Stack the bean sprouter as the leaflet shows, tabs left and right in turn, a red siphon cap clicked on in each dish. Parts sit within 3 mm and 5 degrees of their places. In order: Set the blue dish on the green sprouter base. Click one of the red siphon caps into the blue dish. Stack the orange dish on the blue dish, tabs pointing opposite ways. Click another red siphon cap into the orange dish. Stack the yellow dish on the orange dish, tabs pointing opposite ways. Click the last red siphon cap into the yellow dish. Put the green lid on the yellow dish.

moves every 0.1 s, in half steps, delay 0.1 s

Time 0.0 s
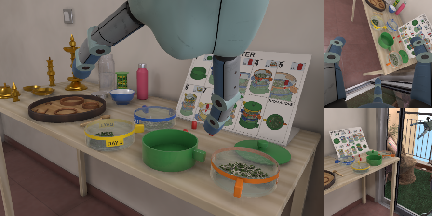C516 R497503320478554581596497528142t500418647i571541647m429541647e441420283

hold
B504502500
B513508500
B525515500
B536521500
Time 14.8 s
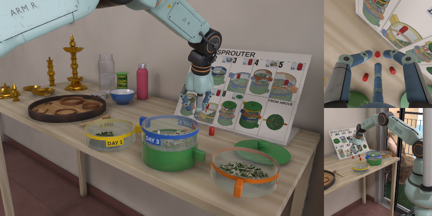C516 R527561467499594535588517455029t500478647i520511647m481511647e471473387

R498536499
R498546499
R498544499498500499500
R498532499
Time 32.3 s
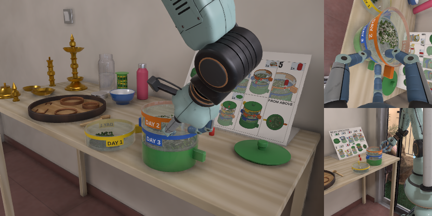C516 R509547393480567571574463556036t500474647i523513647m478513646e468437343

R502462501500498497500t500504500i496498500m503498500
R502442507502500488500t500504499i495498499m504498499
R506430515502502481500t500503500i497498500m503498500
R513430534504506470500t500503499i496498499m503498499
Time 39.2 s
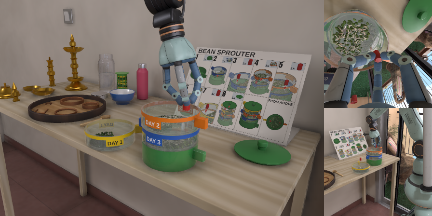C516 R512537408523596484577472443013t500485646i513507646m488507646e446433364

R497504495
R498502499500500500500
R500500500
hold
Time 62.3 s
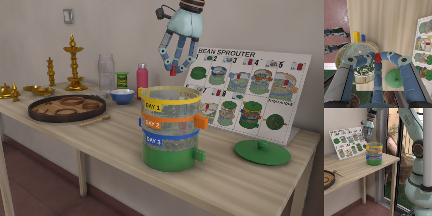C516 R504519429478596518592514537012t500486646i513507646m488507646e454437364

R464540455
R476536470497502497500
R487528481
R492516491
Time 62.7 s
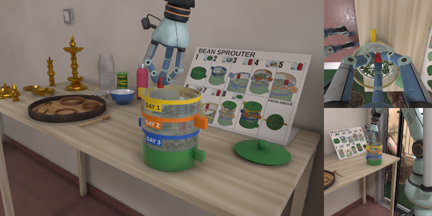C516 R496526419480597516593514535012t500486646i513507646m488507646e448431359

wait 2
R500500500
hold
R500502500
R500512500
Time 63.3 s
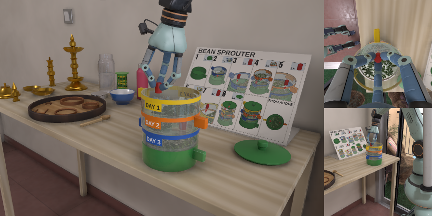C516 R495528418480597516593514534012t500486646i513507646m488507646e447431359

R500522500498502499500
R500524500
R500520500
R500520500
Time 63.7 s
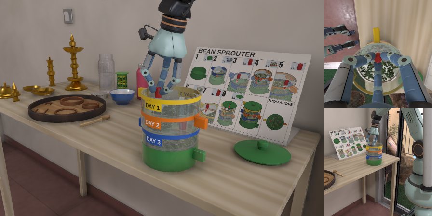C516 R496532418481597515593513534012t500486646i513507646m488507646e448432360

R500520500
R500516500
R500512500
hold
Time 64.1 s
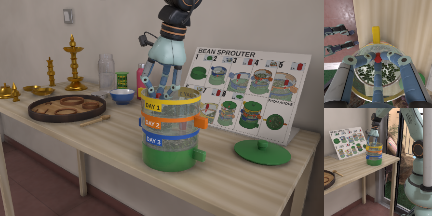C516 R496536418481597515593513534012t500486646i513507646m488507646e449433361

R500502500
hold
hold
R500502500t500518490i478486485m521488486
R500508500t500526483i468481473m531482474
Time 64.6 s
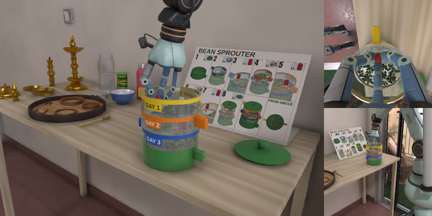C516 R495537418481597515593513534012t500486646i513507646m488507646e450433361

R499512502t500528482i467480471m532481472
R499514502
R499518502
R499518502m531482474
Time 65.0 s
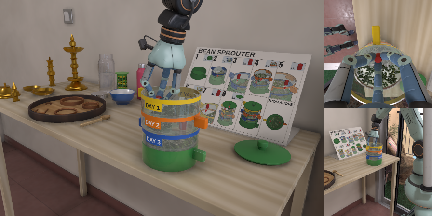C516 R495538418481597515593513534011t500487645i512507646m489506645e450433361

R499518502i466481472m532482473
R497520503
hold
R497522503
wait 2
R499510502
R500500500
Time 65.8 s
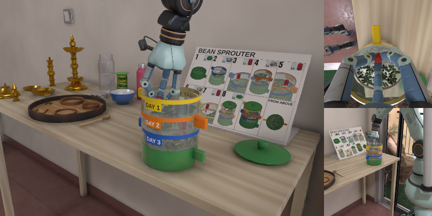C516 R495539418481597515593513534010t500487645i513507646m490506645e450434361

R503498500
R503500500500502500500
R503500500t500522487i472483479m527484479
Rt500514493i480489488m518489488
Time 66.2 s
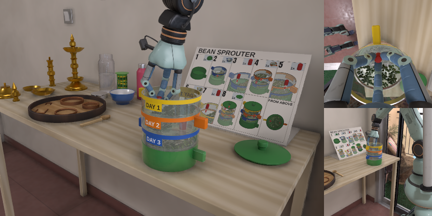C516 R496538418481597515594513533011t500487645i512507646m489507645e450434361

Rt500505498i493496497m507496497
Rt500499500i500501500m499501500
Rt500498500i502501500m498501500
Rt500498499
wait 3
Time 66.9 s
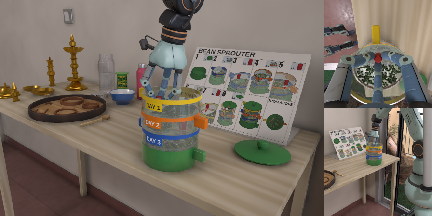C516 R496538418481597515594513533017t500483645i515508647m487508646e450433361

Rt500498500i502502499m498502499
R501498498
R503496497m497502500
R503496497t500499501i502501501m497501501
Rt500498501m497501501
hold
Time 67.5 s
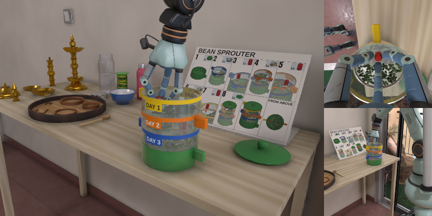C516 R496538417481597515594513533022t500481646i517510646m484510646e450433361

hold
R502482501
R504464501t500493501i505503500m494503501
R518456500504504495500
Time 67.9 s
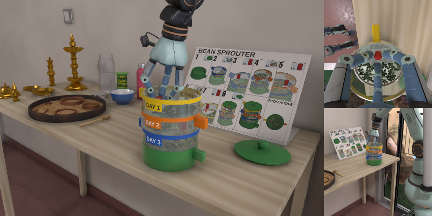C516 R497535417481597515594513533026t500479646i518511647m482510646e450433360

R536456501508508491500t500495500
R564460501513512485500
R587470502518516478500
R607482502520520475500i501500500
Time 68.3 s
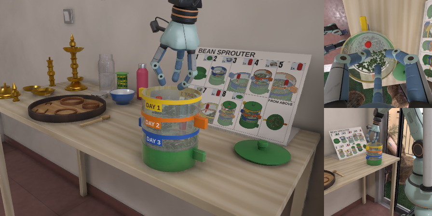C516 R507526418491597523596503527037t500473647i523513647m477513647e448431357

R618494501519522474500
R620518503516520477500
R612544502512518482500
R606568504511516486500
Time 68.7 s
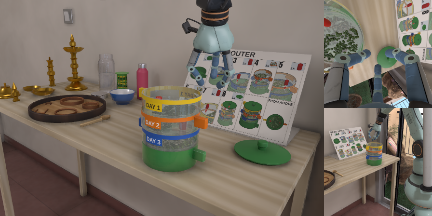C516 R532527419511593536598484511038t500473647i524513647m477513647e455434356

R598582503509516489500
R594588502506514492500
R588588503507512495500
R576580503505510497500
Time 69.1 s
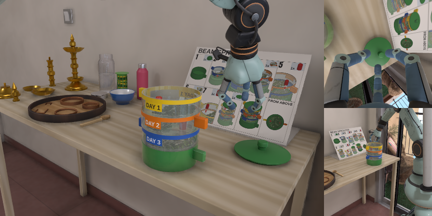C516 R554544420520590539598478500038t500473647i524513647m477513647e470446360

R563568502503508497500
R546554501501506498500
R533540501503504500500
R523524501
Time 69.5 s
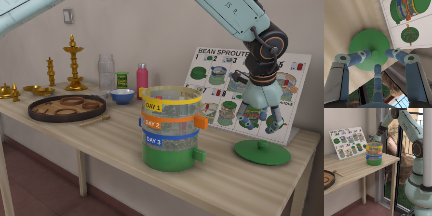C516 R566557420523589540597478494038t500473647i524513647m477513647e482460363

R513514500
hold
hold
hold
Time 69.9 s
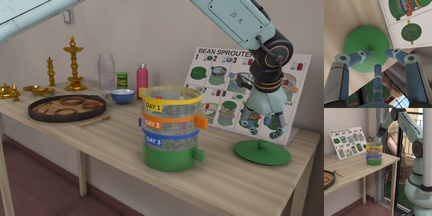C516 R569559420523589540597478494038t500473647i524513647m477513647e484464363

R500518503501502498500
R500536503
R500544503
R500542500
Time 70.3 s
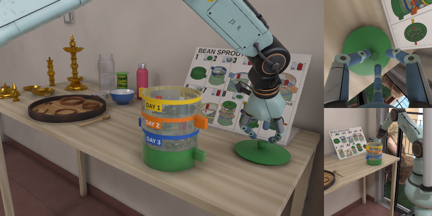C516 R569564421524588541597477493038t500473647i524513647m477513647e485466364

R500530500
R500520500
hold
hold
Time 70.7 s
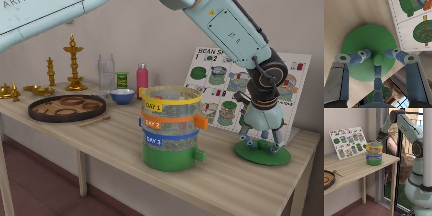C516 R569570421524588541597477493038t500473647i524513647m477513647e487470364

Rt500505500i495497500m505497500
hold
Rt500505500i495497500m505497500
Rt500505500i495497500m506497500
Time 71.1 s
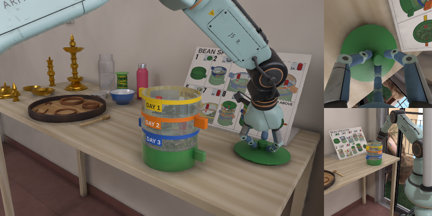C516 R569570421524588541597477493029t500477647i520511647m480511647e487470364

Rt500505500i495497500
Rt500502499i497499498m503498498
Rt500504498i493496496m507495496
Rt500507496i490495494m510494494
Rt500507497i491495496
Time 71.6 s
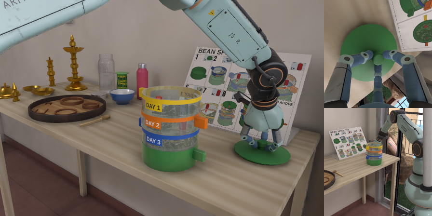C516 R569570421524588541597477493025t500479647i517510646m482510647e487470364

hold
hold
R500482500m509494496
R498460499
R490438497
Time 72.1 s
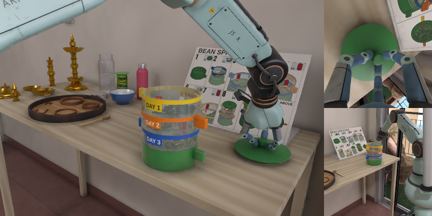C516 R569566421524588541597477493024t500479646i517510646m482510647e486467364

R477422497
R460406495
R443396494
R434390492
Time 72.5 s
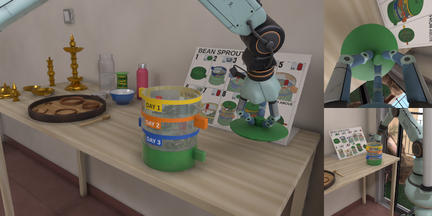C516 R563550420524588541597477493024t500479646i517510646m482510647e479457362

R431386492
R427392491
R420398491
R411420489499498502500
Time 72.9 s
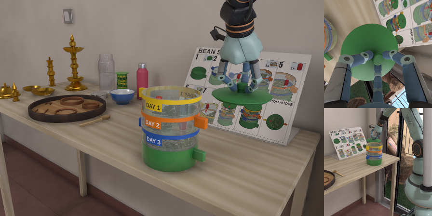C516 R547526418525588541597476493024t500479646i517510646m482510647e463439357

R399446487
R388472488
R382490486
R389502487
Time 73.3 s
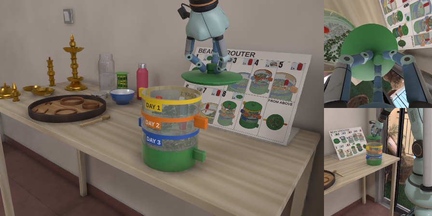C516 R525516415524588541597476493024t500479646i517510646m482510647e444426350

R406510488
R432516491
R451516493
R470512496
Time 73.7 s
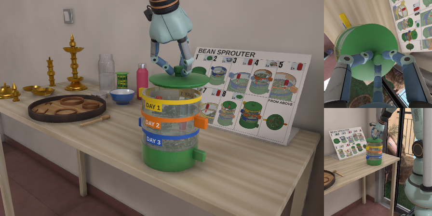C516 R507518412524588541597476493024t500479646i517510646m482510647e430421344

R483506499499498502500
R493504499
hold
hold
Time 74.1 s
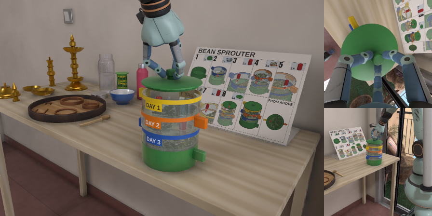C516 R503520412523588540597477494024t500479646i517510646m482510647e428420343

hold
R500510500497500503500
R502520501495500503500
R503524500
R501520498499500502500
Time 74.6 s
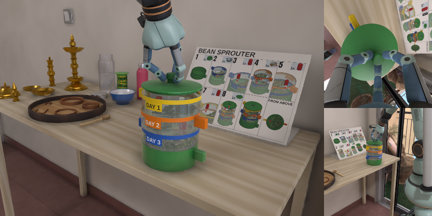C516 R503522412522590538597478495024t500479646i517510646m482510647e430421344

R498516499
R500514500t500505498i494497498m507495497
Rt500502499i498499499m502498499
Rt500499500i501500500m499501500
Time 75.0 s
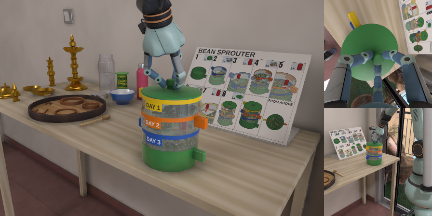C516 R503526412521590538598479495025t500479646i517510646m482510647e432422345

Rt500498500i502501500m498501500
hold
Rt500499500
Rt500495500i504503500m495503500
R500498500t500496500
R500496500m497502500
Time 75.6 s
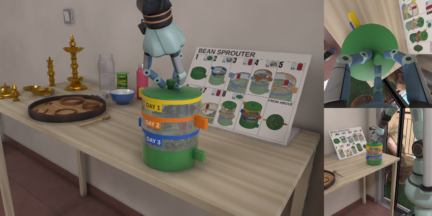C516 R503526412521590538598479495031t500476647i520511647m479512647e432422345

R500496500i502501500
hold
hold
R500480500
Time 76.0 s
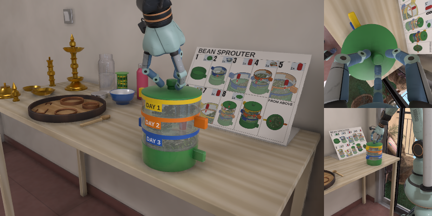C516 R503525412521590538598479495038t500473647i523513647m476514647e431421345

R497460495t500494500i505503500m495503500
R487444479t500486500i512507500m488507500
R479434462t500487500
R470432449
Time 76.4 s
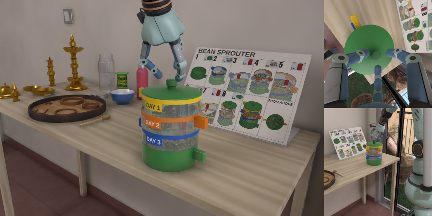C516 R502516409522590538598479495055t500464647i530517647m469518647e424419339

R468440445
R473450451
R480466465
R487478479
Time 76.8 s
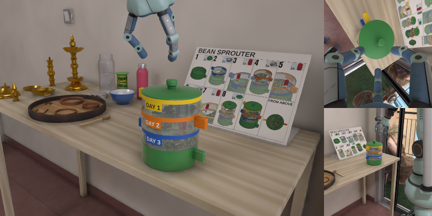C516 R495504398522590539598479495066t500459647i535520647m465520647e412417331

R493488486
hold
R500498500
hold
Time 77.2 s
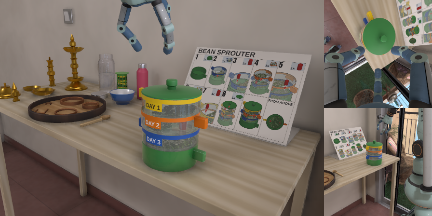C516 R494501395522590538598479495066t500459647i535520647m464520647e410417330

hold
hold
hold
hold
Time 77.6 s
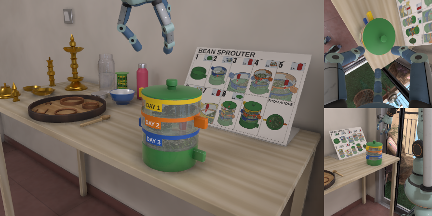C516 R494501395521590538598479495066t500459647i535520647m464520647e410417330

hold
hold
hold
hold
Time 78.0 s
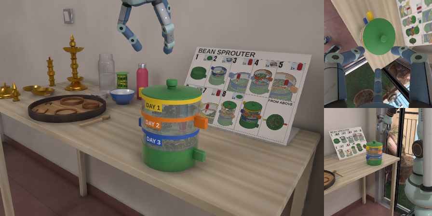C516 R494501395521590538598479495066t500459647i535520647m464520647e410417330

done
